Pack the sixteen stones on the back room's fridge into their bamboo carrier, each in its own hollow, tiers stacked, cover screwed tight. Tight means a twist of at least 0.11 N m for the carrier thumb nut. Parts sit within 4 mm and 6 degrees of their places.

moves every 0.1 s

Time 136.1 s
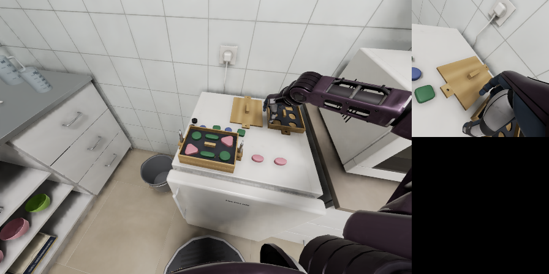C550 R563599364499600499494501600035t513506605i513572605m506536562r492534555l482533550e602543286

R544515537501513499500
R544515537501512499500
R544515536501512499500
R543514536501511499500
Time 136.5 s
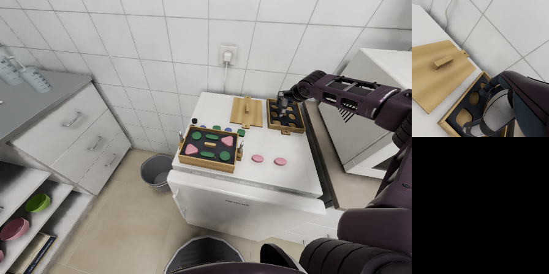C550 R582605380499600499511501599035t513506605i513572605m506536562r492534555l482533550e597545293

R541513534501509499500
R533511528500506499500
R523507520501504499500
R511504511
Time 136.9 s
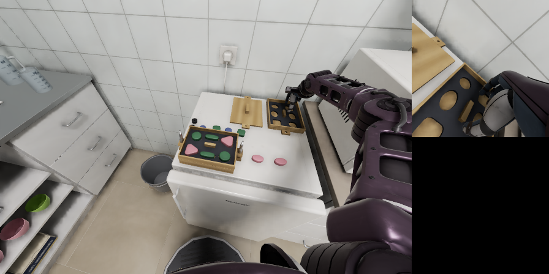C550 R596609391499600499520501598035t513506605i513572605m506536562r492534555l482533550e587552302

hold
hold
hold
hold
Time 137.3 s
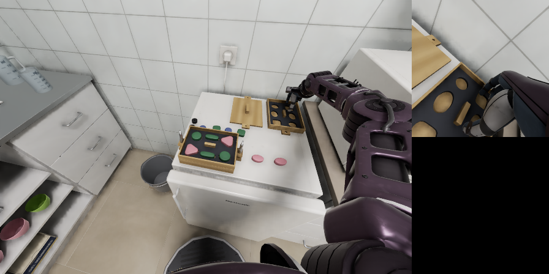C550 R597610392500600500521500598035t513506605i513572605m506536562r492534555l482533550e585553304

hold
hold
R498498498
hold
hold
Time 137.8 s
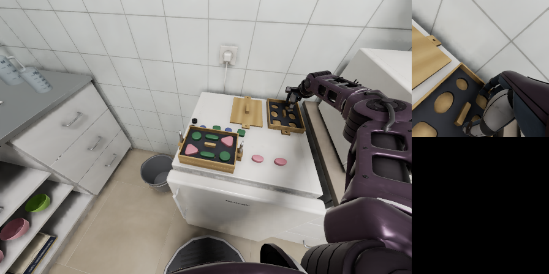C550 R597610392500600500521500598035t513506605i513572605m506536562r492534555l482533550e586553304

hold
R499507499
R499516499
R499523499
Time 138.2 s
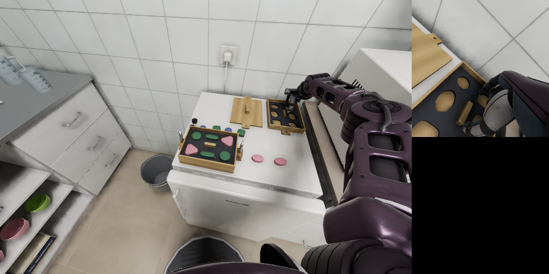C550 R597613392500600500521500598035t513506605i513572605m506536562r492534555l482533550e585554304

R500523499t500505500i500494500
R500519498
R499512498
R499506498500500500500t500504500i500495500
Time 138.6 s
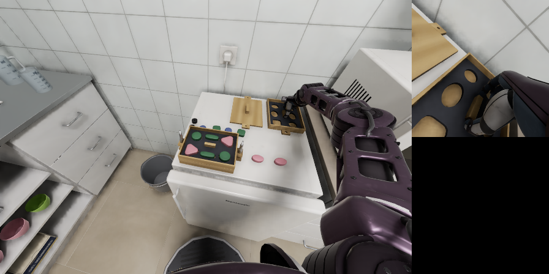C550 R597621392500600500521500598029t513511605i513567605m506536562r492534555l482533550e583559305

Ri499500500
Rt500503500
Rt500503500i500495500
Rt501512498i502486498m500500498r500500498l500500498
Rt501520496i502478496m500500497
Rt501522495i502478495r500500497l501500498
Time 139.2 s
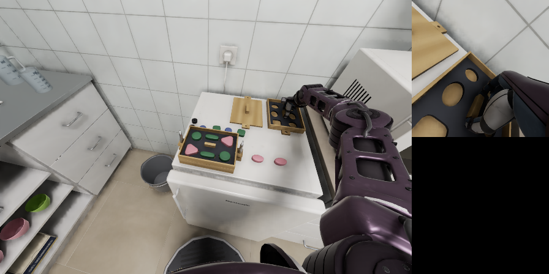C550 R597622392500600500521500598024t513513605i512565605m506537560r492534554l482533548e582560305

Rt501524494i502477494m500500497l501501498
Ri503477494m500500497r500500498
Rr500500498l500500498
Rm500500497r500500498l500500498
hold
R499498498m500500498r500500498l500500498
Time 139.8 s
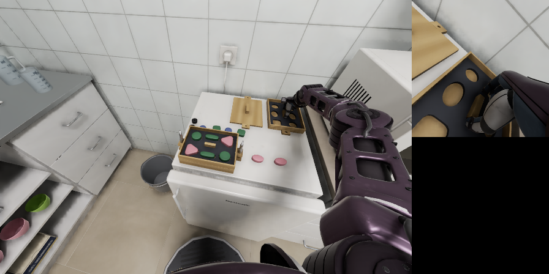C550 R597622392500600500521500598024t512514604i512565605m506537555r492534550l482534545e583560305

hold
Rm500501498r500501498l500501498
R499492498
R497481497500498500500e507486496
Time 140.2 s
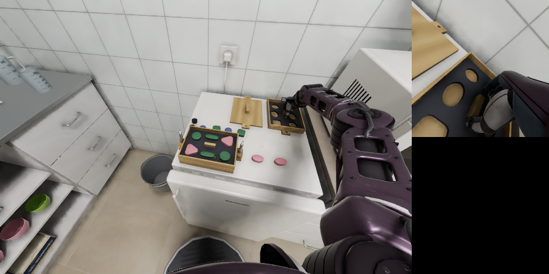C550 R597621392500600500521500598024t512514604i512565605m506537553r492534548l482534543e583559305

R491468494500495500500e514476492
R482458489500491500500r499501499
R473455483500486500500
R466457479500483500500
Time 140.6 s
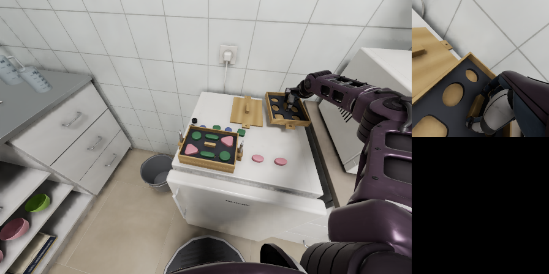C550 R591606389500600500509500600025t512514604i512565605m506538553r491535547l482535543e591548299

R461464477500480500500
R457469475500478500500
R454474473499477500500
R452478472499476501500e509492488
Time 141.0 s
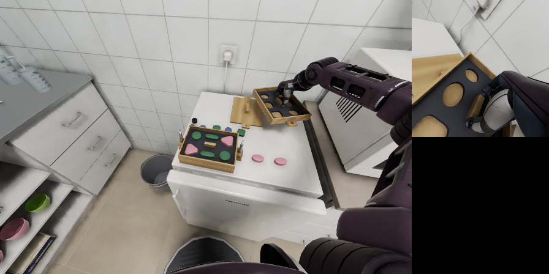C550 R575594379501600500481500598024t512514604i512565605m506538553r491535547l482535543e597543292

R451482472499475501500e506493491
R451485471500474501500e504494494
R450488470500473500500
R450490470499473500500
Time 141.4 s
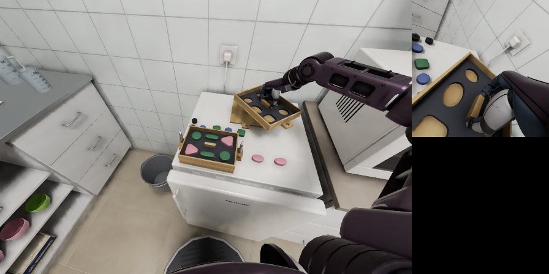C550 R556589368500600500448500586025t512514604i512565605m506538553r491535547l482535543e599541289

R450492471499473500500
R449495471499473501500
R448497471500474501500
R449499470500476501500e489497512
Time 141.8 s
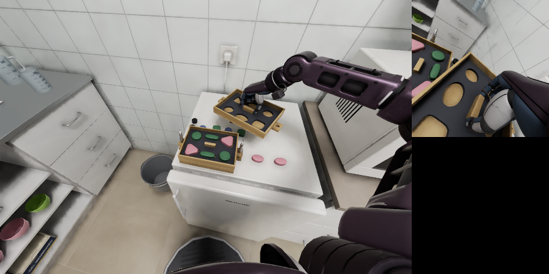C550 R536587356500600500421500561025t512514604i512565605m506538553r491535547l482535543e597541292

R449501470500477500500e488497513
R449504471499478500500e485499516
R450507471499481501500e483500517
R453510472500483501500e481499517
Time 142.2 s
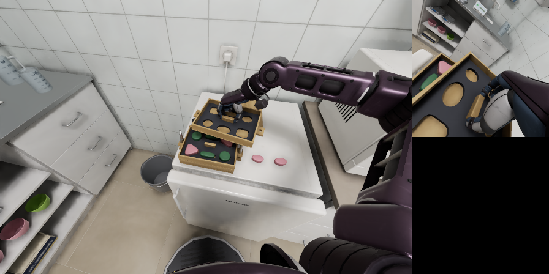C550 R517589345500600500407500536024t512514604i512565605m506538553r491535547l482535543e591540298

R461510476500487500500
R470509482500491500500
R481506489500495501500
R491503494
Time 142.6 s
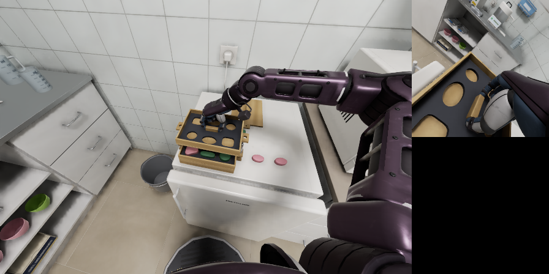C550 R504592338500600500403500522024t512514604i512565605m506538553r491535547l482535543e585540303

hold
hold
hold
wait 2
R500499500
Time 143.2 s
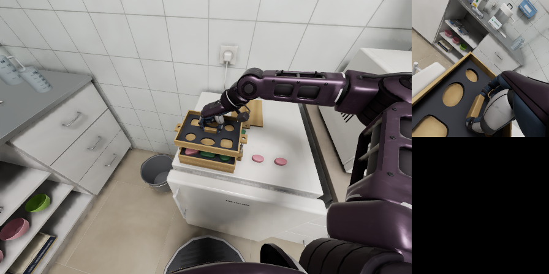C550 R504593337500600500402500522025t512514604i512565605m506538553r491535547l482535543e585540304

hold
hold
hold
R499500498
R499501498
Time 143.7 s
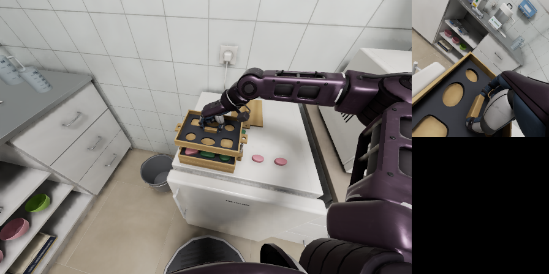C550 R504593337500600500402500522025t512514604i512565605m506538553r491535547l482535543e585540304

R499502498
R499503499
R499505499
R499505499
